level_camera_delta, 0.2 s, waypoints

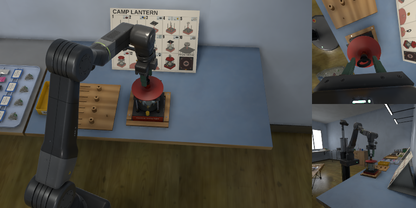R -66 1067 941, 0 100 0, 33 0 94, 52. Camera 2067, -2 80 60, 100 3 0

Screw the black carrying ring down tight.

R500500500500445500500
